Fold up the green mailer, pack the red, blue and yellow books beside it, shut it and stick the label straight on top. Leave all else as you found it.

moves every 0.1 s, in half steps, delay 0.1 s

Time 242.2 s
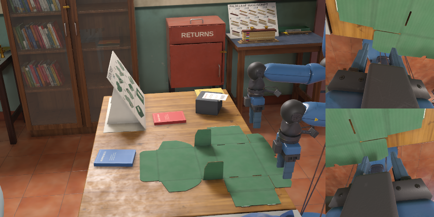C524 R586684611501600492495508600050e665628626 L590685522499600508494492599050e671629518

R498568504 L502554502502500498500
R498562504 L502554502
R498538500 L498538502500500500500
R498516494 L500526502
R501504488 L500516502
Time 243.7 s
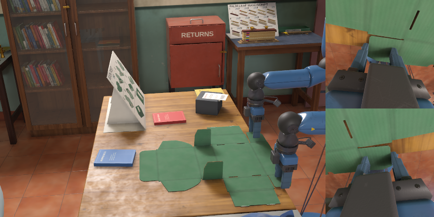C524 R586693609501600493494507600052e664629626 L591695525500600507494493600052e670629518

R501472482494498500500 L499478510
R501470478492500500500 L499476514
R502470472488500499500 L499474520506502500500
R502472464482498499500 L499470524508502500500
R502478460476498499500 L498470530514500501500
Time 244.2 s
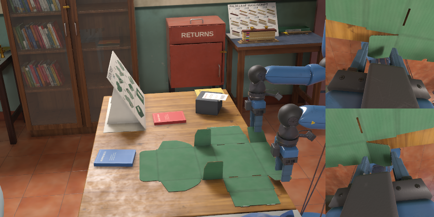C524 R586684604501599487494513599052e664628626 L591688527500600508495492600052e670628517

R503486456468500498500 L498472536518500501500
R503490448462500496500 L496480540524500499500
R504496440458498496500 L495488544532502500500
R504510434458498496500 L495492552538502500500
R504524432460498496500 L494498560542502501500
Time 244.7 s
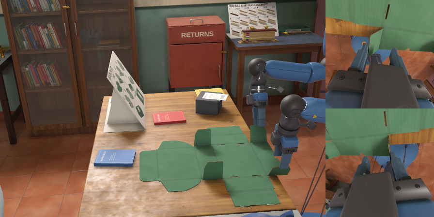C524 R587676592501592460494540592049e664628626 L590679535498596527495473596051e670628517

R504542438464500494500 L494508568542500499500
R497542446470500496500 L495522574540500498500
R497534458482500499500 L496540570536500500500
R498536468 L494540560530502502500
R501530478 L498532542518500501500
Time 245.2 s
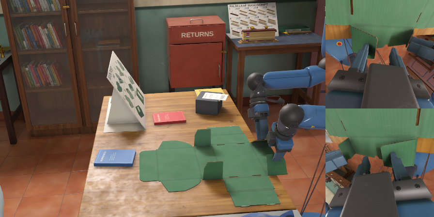C524 R587687579504582443496557582050e663629626 L589683552498584554495446584050e670629518

R503522488 L502534530508500500500
R504514494 L501532520
L499526512
L500514506
R500500502
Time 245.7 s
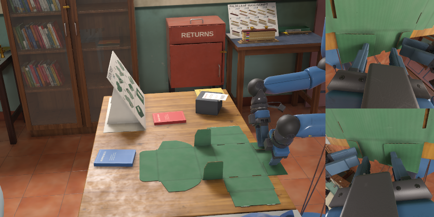C524 R588690577504582443495557582050e663629626 L589690557497582557495443582050e669629517

R500486506504500500500
R499470514508500500500 L500500498
R498458530514500501500 L500486494498500500500
R497458544520500501500 L501468486492500500500
R497472554526500502500 L502458470484500499500
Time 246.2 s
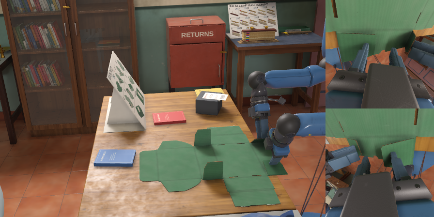C524 R587682584503588452495548587050e664629626 L589687555497584555495445583050e670629517

R491488556530500502500 L503460456480500499500
R465500544524500501500 L501474446474500498500
R436506532516498501500 L495488444470500498500
R426508532514500499500 L463500450476500499500
R428506536514500499500 L429508456482502499500
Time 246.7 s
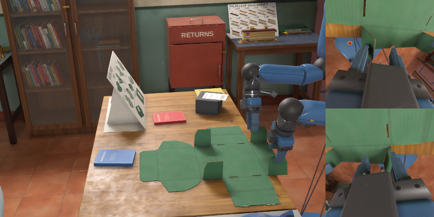C524 R576682595502595470495530595050e653628624 L586681542498594535495465594050e667629518

R435508546514500501500 L419510451482502499500
R444508559516500503500 L425508441482500499500
R456506567516500503500 L442508426482500499500
R466506572516500501500 L457508415480500499500
R472510572518500501500 L469510410480500501500
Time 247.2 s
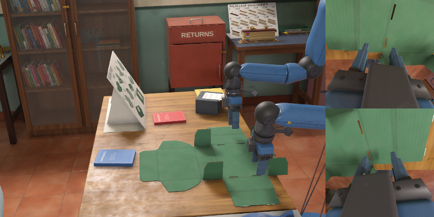C524 R561684612502599483494517598050e640626625 L568683524500598519495481598050e648627517

R474514571516500501500 L473514408480500501500
R482526559514500501500 L483526423482500499500
R489532543512500501500 L491534443486500499500
R497522524 L498524470
L501508490
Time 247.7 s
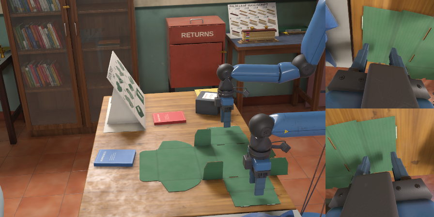C524 R557690625501600494494506600050e636625626 L564690506501600506495494600050e643625514

R502498500502500502500
hold
hold
hold
hold
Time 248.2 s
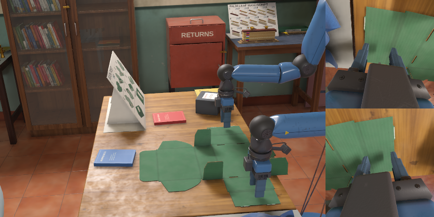C524 R557690625500600495494505600050e637625626 L564690506500600506495494600050e643625514

R500500500500500500540 L502500500500500500540
R500500500500500500540 L502498500500500500540
R500500500500500500540 L500498500500500500540
R500500500500500500540 L500500500500500500540
R500500500500500500540 L500500500500500500538
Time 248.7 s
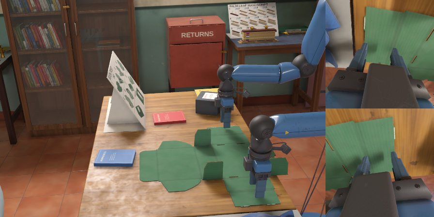C524 R557690625501600495494505600066e636625626 L564690506500600506495494600070e643625514

R500500500500500500528
hold
hold
R500510500 L498512500
R498532500 L496534500
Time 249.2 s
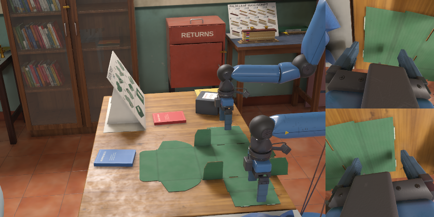C524 R557691625501600495494505600094e636625626 L564691506500600506495494600094e643625514

R498540498 L496540500
R498530498 L498528502
R500516496 L500514504
R500504492 L502506508
R501504486498500500500 L501506512
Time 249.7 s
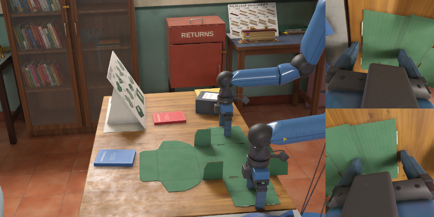C524 R557697625500600496494504600094e635625626 L563697506500600505495495600094e641625514

R501504484 L501504516
R501504488 L499504516
R500502492 L499502510
R500498494 L500500506
R500494494 L500494504
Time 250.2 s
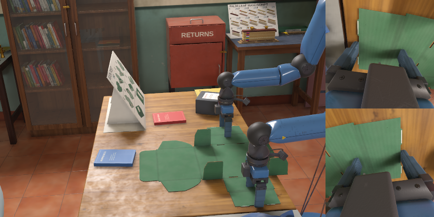C524 R557697623500600496494504600094e635625625 L563697508500600504495496600094e641625515

R500488494 L502488506
R502484492 L502484508
R503480490 L501480510
R503476488 L501476512
R501474484 L499474516
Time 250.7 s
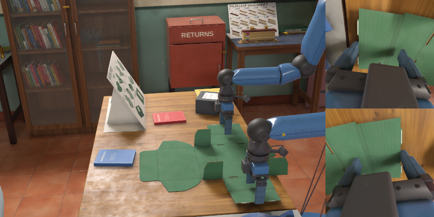C524 R557692623500600496494504600094e636625625 L563692508500600504495496600094e642625515

R501472478494500500500 L499472522506500500500
R502468472490500499500 L498468528510502501500
R502466466484498499500 L500466534514502501500
R502472460478498499500 L498470540522502501500
R503478456472500498500 L497478544528502502500
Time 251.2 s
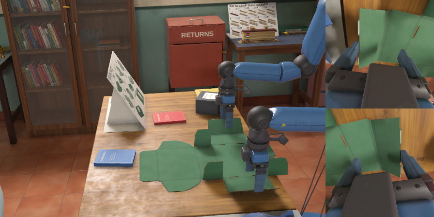C524 R557683617500599489495511599094e636625625 L563682513499599511495489599094e642625515

R503482450466498498500 L497484550532502500500
R503488442464498496500 L497488558536502500500
R504498436466500496500 L498496564534500500500
R504508434470500496500 L498508566530500500500
R504524436476500497500 L498522564524502499500
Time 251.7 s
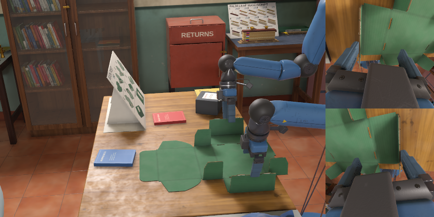C524 R558675604501594467495533594093e636625625 L562675527498594533495467594093e642625515

R503536442 L498536560516502499500
R501538450 L497540550
R500524462 L496524538
R503516476 L501516522
R505506490 L503506510
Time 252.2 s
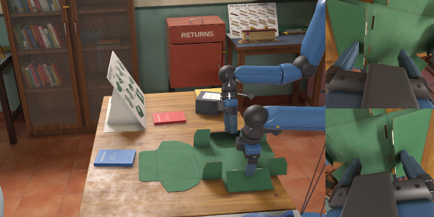C524 R558683593503592462495538592094e636626623 L561683538499592539496461592094e642625517

R501494510504500500500 L503494490496500500500
R498480536516500501500 L502480466484500499500
R495480556524500501500 L501480444474500498500
R496496570530500502500 L502496430470500498500
R497514582532498502500 L503516418470500498500
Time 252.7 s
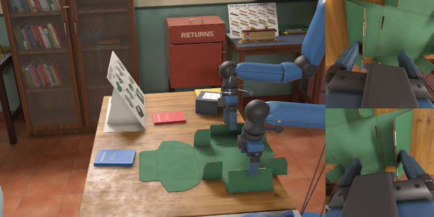C524 R558680601502597474495526596094e637626623 L562680530499597526495474597094e643625517

R496530594530500502500 L506530406470500498500
R495528578522500501500 L505528422478500499500
R498514536 L502512462490500499500
R500504508 L501502490496500500500
hold
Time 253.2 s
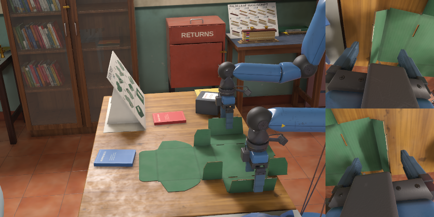C524 R557686618501600492494508600094e637626625 L563685512500600508495493600094e643625515

hold
hold
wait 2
R500498498
hold
R500500500
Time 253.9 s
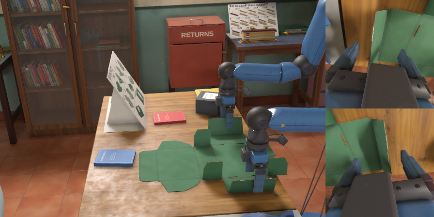C524 R557685618500600493494507600094e637626625 L563685512500600507495493600094e643625515

hold
R500506500 L500504502
R498534498504500500500 L498534504498500500500
R498560492506500500500 L497562510496500500500
R500554472 L496554530496500502500
R501530452 L495530548
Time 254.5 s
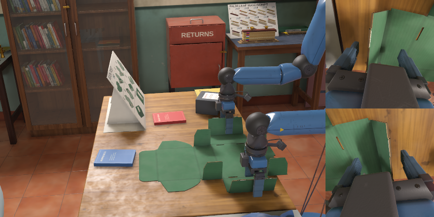C524 R557693617501600495494505600094e636625624 L563693514501600506495494600094e642625516

R503512448500500500500 L499512552
R505502454 L499502548
R504500462 L500500538
R502500472 L498500526
R501498484 L499498516
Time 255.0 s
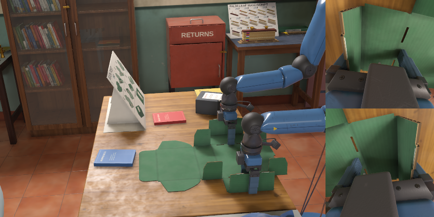C524 R558697605501600497494503600094e635625621 L562697526500600504495496600094e641625519

R501492484 L499492516
R501486484 L499486518
R501482482 L499482518
R501480480 L499480520
R501478478 L499478522
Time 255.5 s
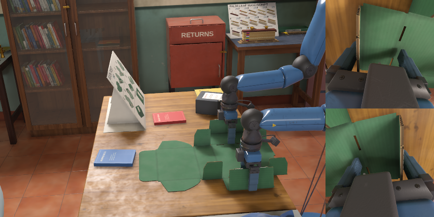C524 R557694605500600498495502600094e635625621 L562694526500600502495498600094e641625519

R502474472492498500500 L498474528
R502472468488498499500 L498472534512500499500
R502470462482498499500 L498470540518500499500
R503472458478498499500 L497472542522502501500
R502480462472498498500 L498480538528502502500
